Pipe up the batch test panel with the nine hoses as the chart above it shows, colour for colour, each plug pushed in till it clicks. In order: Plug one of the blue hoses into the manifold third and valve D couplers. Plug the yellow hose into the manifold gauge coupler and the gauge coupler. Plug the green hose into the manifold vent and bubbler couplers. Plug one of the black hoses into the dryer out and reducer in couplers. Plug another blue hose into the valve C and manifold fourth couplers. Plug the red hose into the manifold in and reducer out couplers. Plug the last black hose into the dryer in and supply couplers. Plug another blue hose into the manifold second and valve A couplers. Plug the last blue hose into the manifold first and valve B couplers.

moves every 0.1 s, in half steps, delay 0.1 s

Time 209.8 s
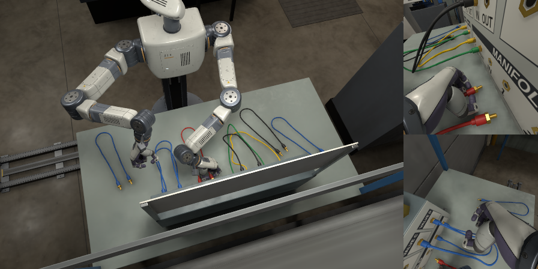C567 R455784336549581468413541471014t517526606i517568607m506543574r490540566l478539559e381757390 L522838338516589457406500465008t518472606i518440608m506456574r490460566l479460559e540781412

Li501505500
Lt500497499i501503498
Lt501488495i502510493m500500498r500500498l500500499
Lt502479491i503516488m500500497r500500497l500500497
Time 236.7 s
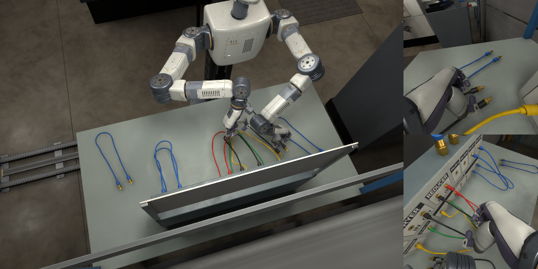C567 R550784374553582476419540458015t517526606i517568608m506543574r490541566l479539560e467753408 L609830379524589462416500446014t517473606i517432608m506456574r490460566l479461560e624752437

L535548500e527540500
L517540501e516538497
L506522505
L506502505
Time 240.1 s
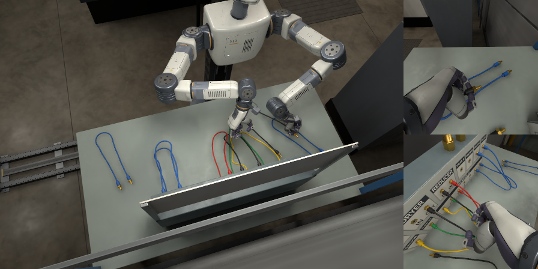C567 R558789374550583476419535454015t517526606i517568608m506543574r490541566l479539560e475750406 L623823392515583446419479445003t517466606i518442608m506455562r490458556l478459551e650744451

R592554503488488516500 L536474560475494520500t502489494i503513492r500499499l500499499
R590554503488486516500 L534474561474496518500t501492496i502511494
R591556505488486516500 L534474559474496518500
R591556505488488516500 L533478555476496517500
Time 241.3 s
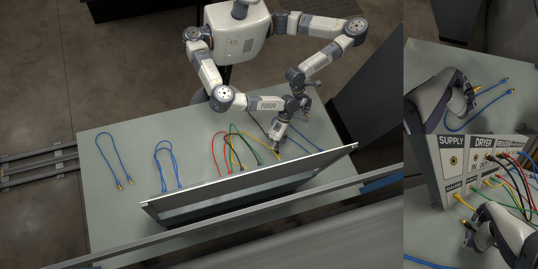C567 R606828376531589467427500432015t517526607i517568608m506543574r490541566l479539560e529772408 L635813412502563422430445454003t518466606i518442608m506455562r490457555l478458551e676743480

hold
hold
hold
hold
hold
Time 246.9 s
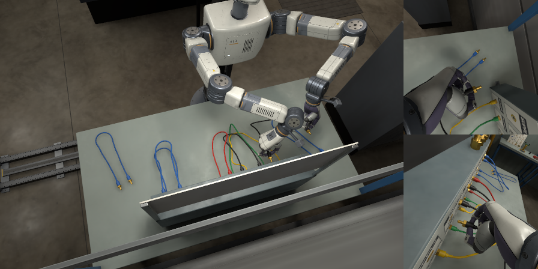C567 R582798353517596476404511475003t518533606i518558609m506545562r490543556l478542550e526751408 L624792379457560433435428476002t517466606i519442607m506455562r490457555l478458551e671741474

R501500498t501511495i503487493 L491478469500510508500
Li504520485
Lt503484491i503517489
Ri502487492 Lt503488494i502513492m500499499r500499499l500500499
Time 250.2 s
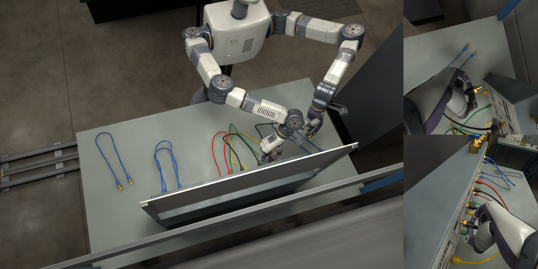C567 R584799348519589459403510477003t517534606i518558609m506545563r490543556l478542551e526753408 L621787372448558437439423481003t518466606i521442608m506454562r490456556l478458550e669741470

R504500491491500496500
R506500484484502496500
R508500479482502497500
R511496474482500497500
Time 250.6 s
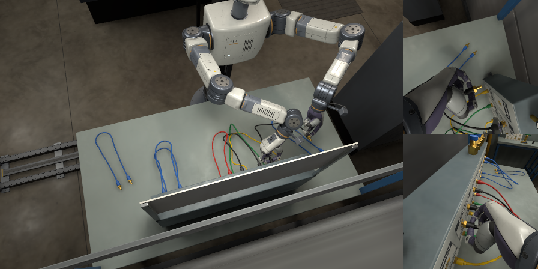C567 R585799346520586452403510478002t516534606i518558608m506545563r490543556l478542551e526753408 L621787372448558437439423481003t518466606i521442608m506454562r490456556l478458550e669742470

R513496467489500497500
R513498465e518516503
R511496474 L505504494500502500500
R510496476
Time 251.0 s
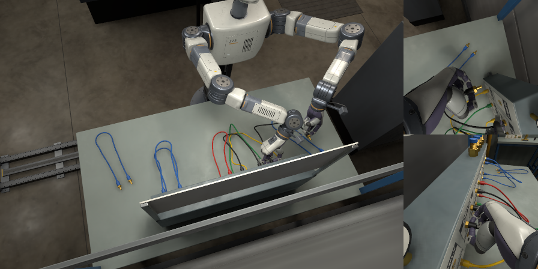C567 R585799344521582447403510478002t513535605i518559609m506545563r490543556l478542551e527754408 L621786373448557437438424481003t518466606i521442608m506454562r490456556l478458550e669741470

R508498483
R504500491
R501502498
R499502502
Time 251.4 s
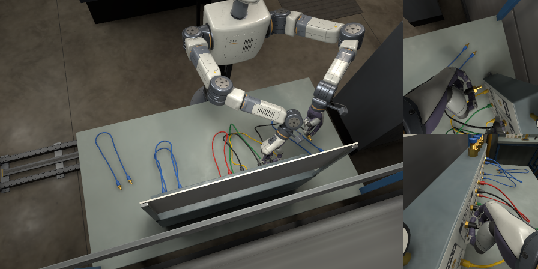C567 R585799344521582446403511478002t513535605i518559609m506545563r490543556l478542551e526755408 L621787372447557437438423482003t518466606i521442608m506454562r490456556l478458550e669742470

R501502502
hold
Rt505519489i504478485
Rt505518490i504479486
R501502502t504514493i503482490m500500498r499501499l500501499 Lt503491496i500511493m500501500l501500501
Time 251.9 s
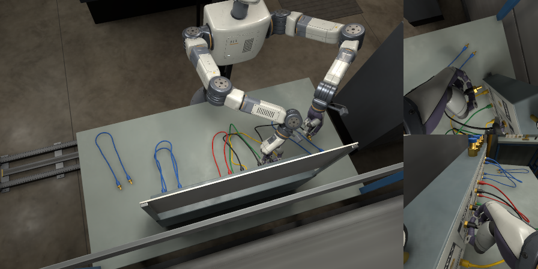C567 R585799344521582447403510477002t515535605i519558609m506545563r490543556l478542551e525754407 L622787372447557437438423482003t518466606i521442608m506454562r490456556l478458550e669742470

R499502504t504509496i502486493
R500502506t504511495i503485492m500500499l500500499
R500500506t504513493i503483489m500500501l500499500
Rt504516491i503481487
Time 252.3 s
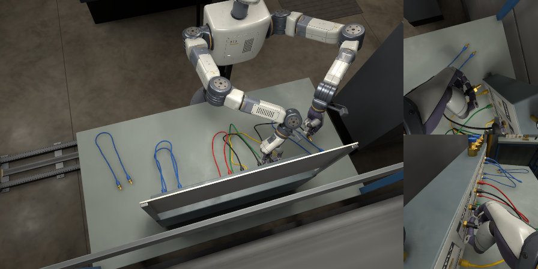C567 R585799345521582447403510477003t516534606i519558610m506545561r489544555l478543550e524754407 L622787372447557437438423482003t520467606i518442608m506455563r490456556l478458551e669742470

Rt504518490i505480486
Rt504520488i505478484r500499501
Rt504522486i506476482
R501498502
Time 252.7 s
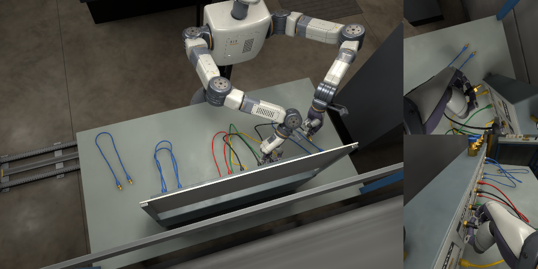C567 R585799345521582447403510477002t516534606i518558609m506545562r489543555l477542550e524754407 L622787372447557437438423482003t520467606i518442608m506455563r490456556l478458551e669742470

hold
hold
Lt500491495i502510494
hold
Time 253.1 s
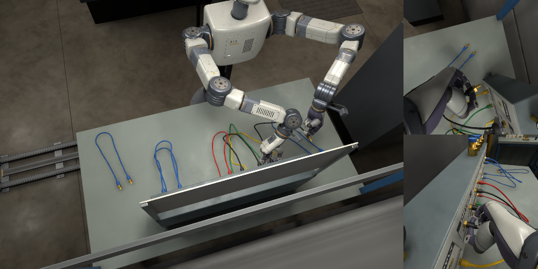C567 R585799345521582447403510477002t516534606i518558609m506545562r489543556l478542550e524754407 L622787372447557437438423482003t520467606i518442608m506455563r490456556l478458551e669742470

hold
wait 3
Rt502513494i503486492
Rt500501500i500498500
R500500500t500498500i500501500
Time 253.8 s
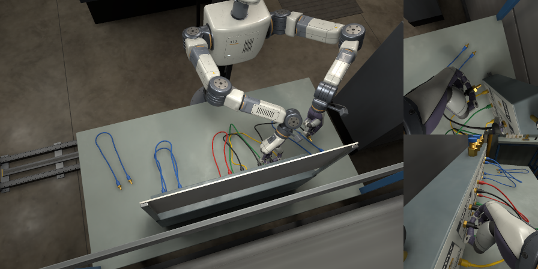C567 R585799345521582447403510477002t516534606i518558610m506545562r489543556l478542550e524754407 L622787372447557437438423482003t520467606i518442608m506455563r490456556l478458551e669742470

Rt500496500i500503499
Rt500491499i499510498m500499502r500499502l500499501
R500500500t500490500i499510498m500498507r500499504l501498505 Lt499491496i502511494
Rt501495500i499507498m500499508l501499504
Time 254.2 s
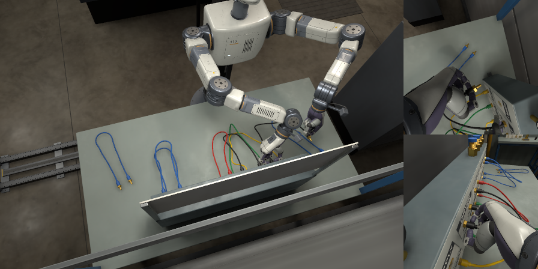C567 R585799345521582447403510477012t516528606i517565609m506545563r490542557l477541551e524754407 L622787372447557437438423482003t520467606i518442608m506455563r490456556l478458551e669742470

Rt501500500i500501499m500499507r500499506l501499506
Ri500499500m500500505
Rm500500504r500499504l501499504
R493490512t500501500i500499500r500499503 L491504496505500494500
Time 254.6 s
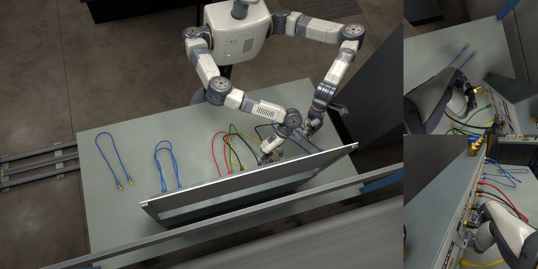C567 R585799345521582447403510477015t517525606i517569608m506543572r490541563l478539557e524754407 L622787372447557437438423482003t518467606i518442608m506455563r490456556l478458551e669742470

R479468542501500496500r500500503 L474510489511502482500
R465458552505498488500r500500502l500500501 L460512483518504474500
R456468534512496478500 L453512480518504470500t501490495i502512493
R456482515516494470500 L453512480518502470500t501491495i502511494
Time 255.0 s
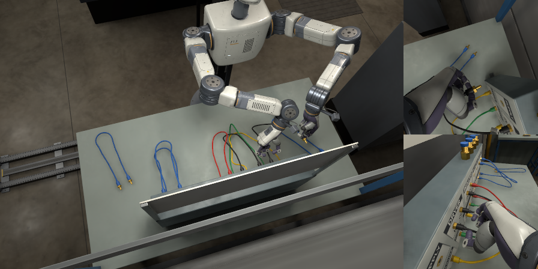C567 R581793353527582449404516477015t517526606i517568608m506543574r490540566l479539559e516750406 L616790370455569444428434477003t518467606i518442608m506455563r490456556l478458551e662739463

R458488506518492468500 L456514477520502469500
R457490504518492468500 L457516479520504469500
R456488505518494468500 L455516480518504470500
R456488506518494468500 L457516479519504472500
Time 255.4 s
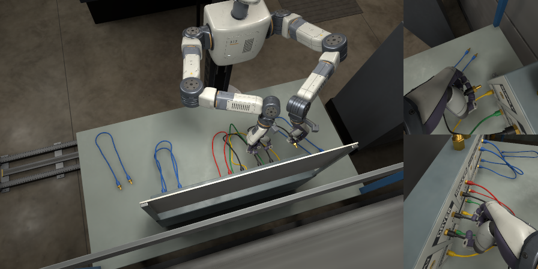C567 R572790355548578461412541476014t517526606i517568608m506543574r490540566l478539560e497751403 L607793366471585456415456471003t518467606i518442608m506455563r490456556l478458551e644736451

R458490506517492466500 L459516474519504472500
R468492503513494473500 L472518468514502477500
R484496501 L491516463t501490495i503512493
R498500501503498497500 L508514469t500491496i502511494
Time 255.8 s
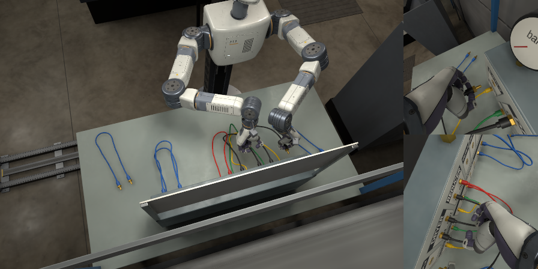C567 R564787356565570471424561478014t517526606i517568608m506543574r490540566l478539560e480755404 L600797360486594467408476469003t518467606i518442608m506455563r490456556l478458551e624739441

L510508483
R502498501500500500500 Lt502491496
L498498501
R498500501
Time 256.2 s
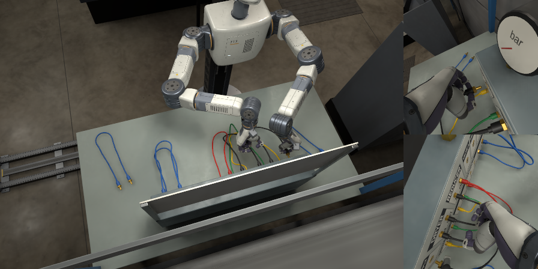C567 R565787356565570472424562478014t517526606i517568608m506543574r490540566l478539560e479755404 L602799357486593467408475469003t517467606i518442608m506455563r490456556l478458551e620742439

hold
hold
hold
hold
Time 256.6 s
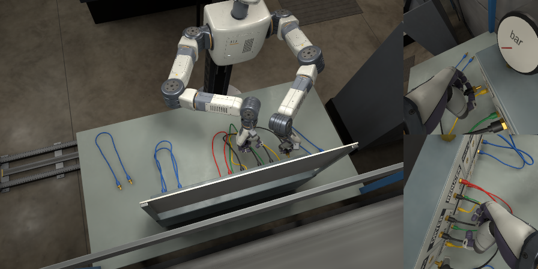C567 R565788356565570472424562478014t517526606i517568608m506543574r490540566l478539560e479755404 L602799357486593467408475469003t517467606i518442608m506455563r490456556l478458551e621742439

hold
hold
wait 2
L499500498499500498500
L500500494498502499500
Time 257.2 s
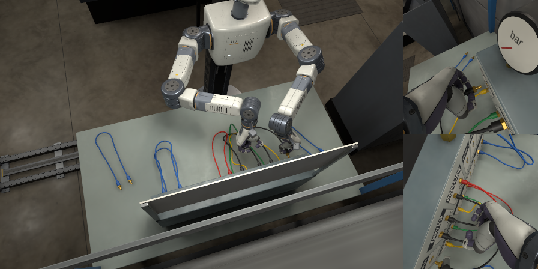C567 R565788356565570472424562478014t517526606i517568608m506543574r490540566l478539560e479755404 L602798357486593467408475469003t517467606i518442608m506455563r490456556l478458551e621742439

L502502491496502499500e503508497
L503502489495502497500e503512497
L503502489495502497500e501510498
L501500489e497508497
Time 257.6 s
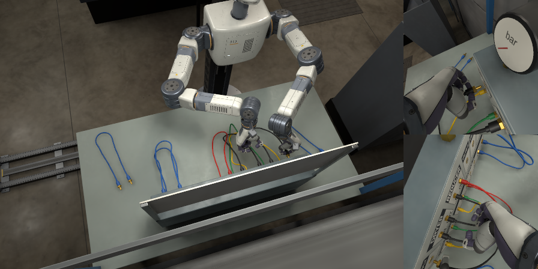C567 R565788356565570472424562478014t517526606i517568608m506543574r490540566l478539560e479755404 L602799355487593465407476471003t517467606i518442608m506455563r490456556l478458551e621744439

L501500489e494510495
L503500489e493510496
L505500488e493512496
L503500489e493514496
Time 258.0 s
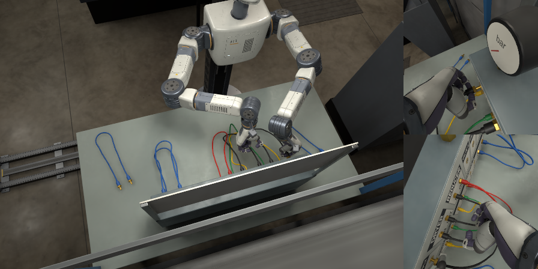C567 R565787356565570471424562478014t517526606i517568608m506543574r490540566l478539560e479755404 L602799353487592464407476471003t517467606i518442608m506455563r490456556l478458551e620746438

Lt502489494i503513493e497510497
Lt502486493i503515491
Lt503484491i504517489
Lt503482490i504519488
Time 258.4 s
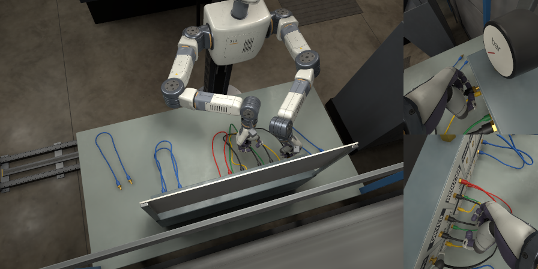C567 R565787357565570471424561478014t517526606i517568608m506543574r490540566l478539560e479755404 L603799352487592464407476471003t517466606i518442608m506455563r490456556l478458551e619747437

Lt503481488i504520486
L502500493495500497500t504480488i505521485
L504500491482496495500e520502503
L502500487471492492500e529504506
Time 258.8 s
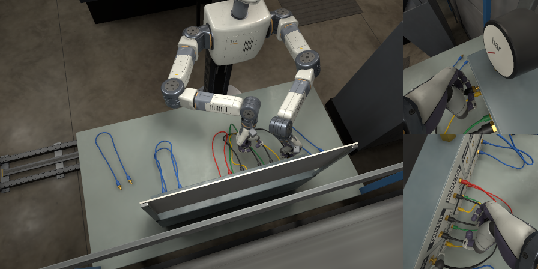C567 R565787357565570471424561478014t517526606i517568608m506543574r490540566l478539560e479755404 L603799352488592463407476471002t516465605i519442608m506455563r490456556l478458551e619747437

L503500482466492489500e522502504
L504496478468494490500
L507494473480496495500
L508494469491498498500
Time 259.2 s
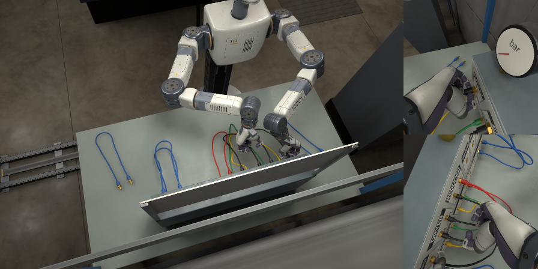C567 R565787357565570471424561478014t517526606i517568608m506543574r490540566l478539560e479755404 L603799350496582443407476472002t516465605i518441608m506455563r490456556l478458551e624748438

L505494474t505479488i505523485
L505494480
L505496488
L503500495
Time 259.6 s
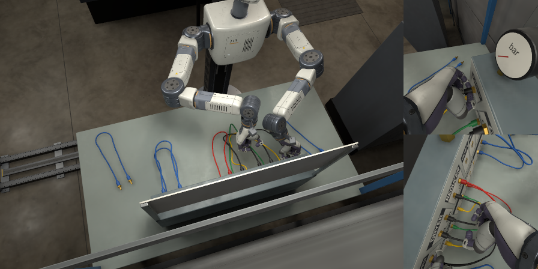C567 R565787357565570471424561478014t517526606i517568608m506543574r490540566l478539560e479755404 L604799348498581441407476471001t515464605i518441608m506455563r490456556l478458551e623748438

L501500502
L500502508
hold
Lt504480489i505521486
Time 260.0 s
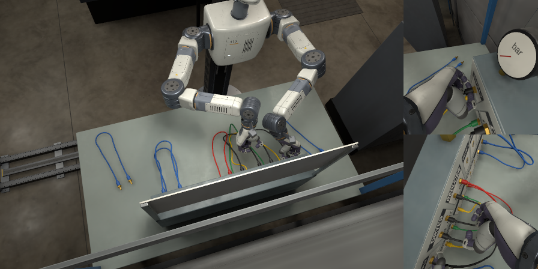C567 R565788356565570472424562478014t517526606i517568608m506543574r490540566l478539560e479755404 L604799349497580440407476472002t516465606i518442608m506455563r490456556l478458551e625747439

Lt504479487i505522484
hold
L501498502t504478486
hold
hold
hold
L501500502
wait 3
R484494509496488507500 Lt503481489i504520487
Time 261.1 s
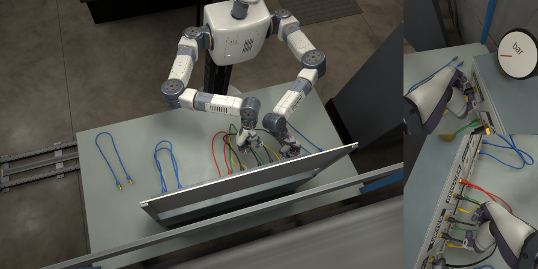C567 R565788356565570472424562478014t517526606i517568608m506543574r490540566l478539560e479755404 L604799349497580440407476472002t516466606i518442608m506455563r490456556l478458551e625747439

R468488520492474517500 Lt502492496i502509495
R459486524491468519500 Lt500501500i500499500
R459488524491468519500 L500496506t500503501i499498500
R460488522490470522500 L497478532t500505501i499496500
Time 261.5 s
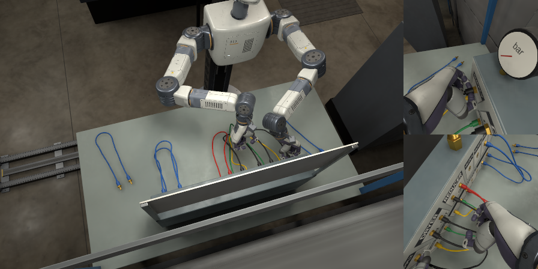C567 R558786361562576479424552461014t517526606i517568608m506543574r490540566l478539560e473754406 L604799349497580440407476472004t517467606i518440609m506455563r490456556l478458551e625747439

R466488520491472519500 L497460561500498500500t500509499i499491498m500501504r500502503l500501503
R480492516495482512500 L501456575504488499500t500507499m500501506r500501503
L507462575510478499500t500503499i499495499m500500506r500502506l501502506
L510468570515474500500m500500506r500501503l500501504
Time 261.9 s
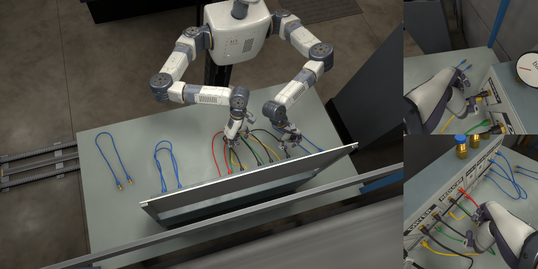C567 R552784364556581484426541446014t517526606i517568608m506543574r490540566l478539560e467752408 L604792360500581441408477468015t517475606i517433608m506456566r490458558l478459553e631741442

L516472568515472500500t501498500i500501500m500500506l500500503e507466517
R502500499500500500500 L516472570515472500500i500501500r500500502l500500502e500452523
R501498502 L513472567513474501500e495446524
L508482543508482500500e494464516
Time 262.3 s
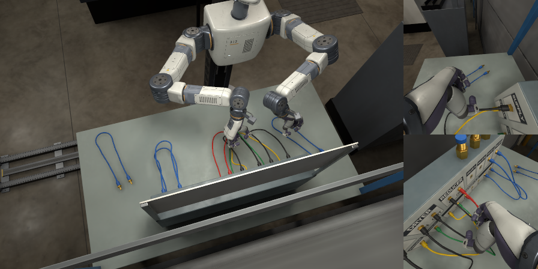C567 R552784364556581485426541446014t517526606i517568608m506543574r490540566l478539560e467752409 L607785377512586451417481447014t517474606i517432608m506456573r490459562l478460557e633734446

Lr500500502l500500501
hold
L499502498r500500502
Lr500501501l501501501
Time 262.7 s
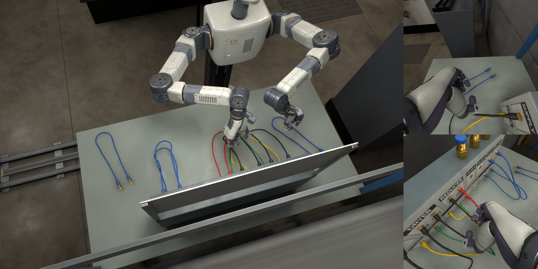C567 R552784364556581485426541446014t517526606i517568608m506543574r490540566l478539560e467752409 L608784381515587454420483442014t518473606i517432608m506456574r490459565l478460559e633729449

Lr500501501
R501498502 Lr500501501
R501498502 L500500500
L500500500
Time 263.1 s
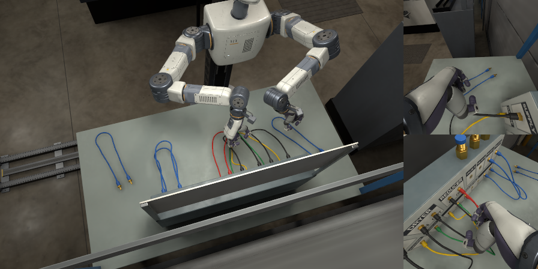C567 R552784364556581485426541446014t517526606i517568608m506543574r490540566l478539560e467752409 L608784381515587454420483442014t518473606i517432608m506456574r490460566l479461560e633729449

hold
hold
B500504500
B500514500
B500529500
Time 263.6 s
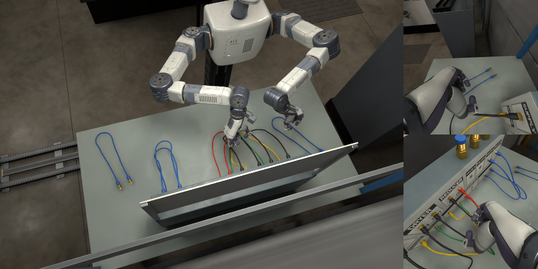C567 R552784365556581485426541446014t517526606i517568608m506543574r490540566l478539560e467752409 L608784381515587454420483442014t518473606i517432608m506456574r490460566l479461560e633729449

B500543500
L514502504501500502500 B500552500
B500557499
B500557499
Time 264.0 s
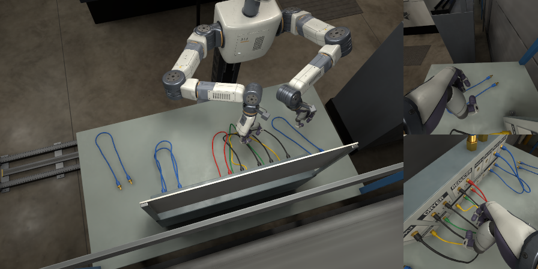C567 R568784369556581485426541446014t517526606i517568608m506543574r490540566l478539560e483752413 L625784386515588454420483442014t518473606i517432608m506456574r490460566l479461560e649729453

B500552500
B500542500
B500530500
B500515500
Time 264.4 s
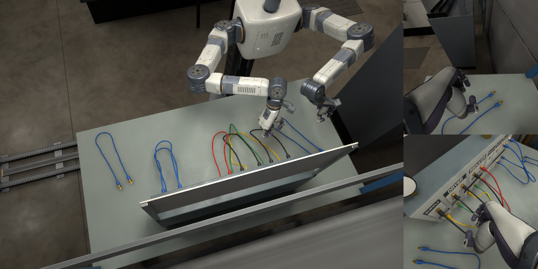C567 R589784376556582485426540446014t517526606i517568608m506543574r490540566l478539560e505752420 L645784392514588454420483442014t518473606i517432608m506456574r490460566l479461560e671729460

hold
hold
hold
hold
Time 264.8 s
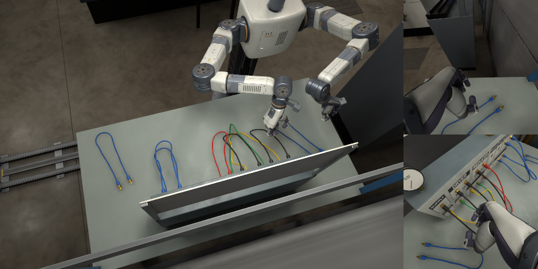C567 R594784377556581484426541446014t517526606i517568608m506543574r490540566l478539560e509752421 L650784393515588454420483442014t518473606i517432608m506456574r490460566l479461560e675729461

hold
L502500501
hold
hold
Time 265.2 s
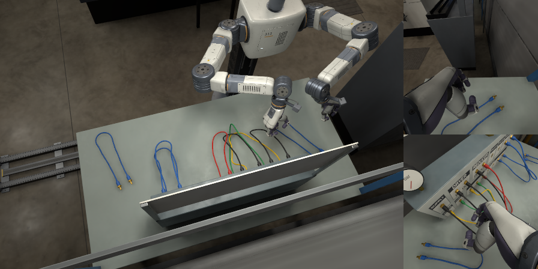C567 R594783377556581485426540446014t517526606i517568608m506543574r490540566l478539560e509752421 L650784393515588454420483442014t518473606i517432608m506456574r490460566l479461560e675729461

hold
hold
L508536477503494497500
L511574453508488491500
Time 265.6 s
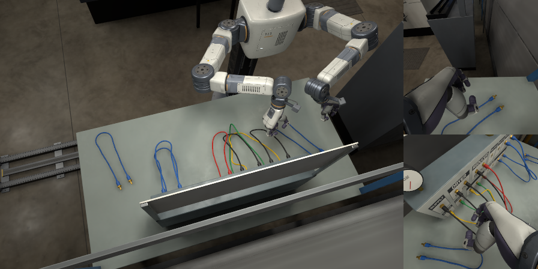C567 R594784377556581485426541446014t517526606i517568608m506543574r490540566l478539560e509752421 L650784393515588454420483442014t518473606i517432608m506456574r490460566l479461560e675729461

L512592442509484489500
L512590442507484490500
L513588444508486491500e440596457
L514586446506486492500e435618461
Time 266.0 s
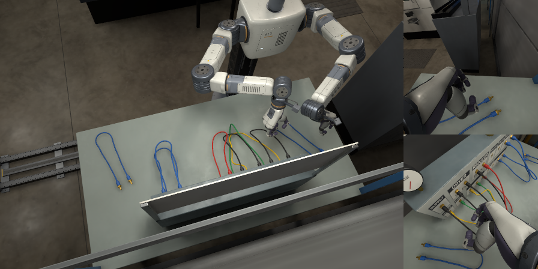C567 R594784377556581485426541446014t517526606i517568608m506543574r490540566l478539560e509752421 L653802383525589462426492433014t518473606i517432608m506456574r490460566l479461560e664743451

L512590455506488492500e430624472
L509592466504490493500e425612484
L505580482e444588493
L501564496e470558498
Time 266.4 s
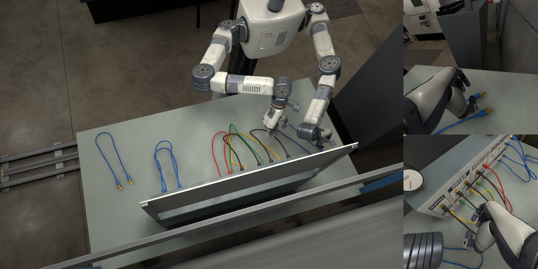C567 R594784377556581485426540446014t517526606i517568608m506543574r490540566l478539560e509752421 L656821373532590469433499426014t518473606i517432608m506456574r490460566l479461560e649768445

L501536502499500498500e488526503
L500514500e495510504
hold
hold
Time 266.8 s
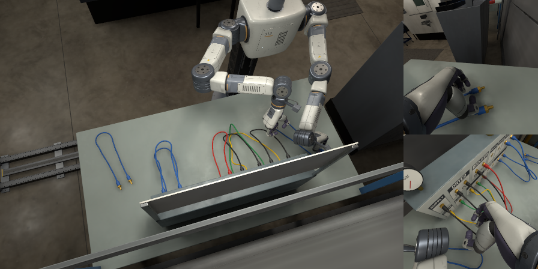C567 R594784377556581485426540446014t517526606i517568608m506543574r490540566l478539560e509752421 L656830373534589470433500426014t518473606i517432608m506456574r490460566l479461560e644776446

hold
hold
hold
hold
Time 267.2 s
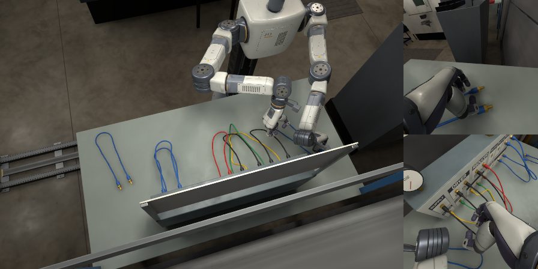C567 R594783377556581485426541446014t517526606i517568608m506543574r490540566l478539560e509752421 L656829373534589470433500426014t518473606i517432608m506456574r490460566l479461560e644776446

L501502498
L501502498
hold
hold
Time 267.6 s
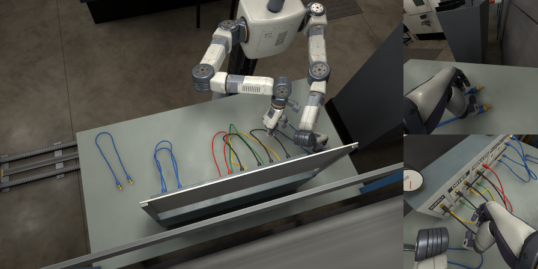C567 R594784377556581485426541446014t517526606i517568608m506543574r490540566l478539560e509752421 L656830372534589470433500426014t518473606i517432608m506456574r490460566l479461560e643776446

L523522506500498500500
L541544511500496500500
L533546507
L513536501
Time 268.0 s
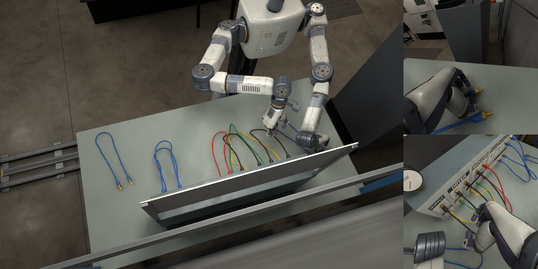C567 R594784377556581485426541446014t517526606i517568608m506543574r490540566l478539560e509752421 L662835374535589471435500424014t518473606i517432608m506456574r490460566l479461560e648778446

L498518501
L496504501
Lt499501501m500500501
hold
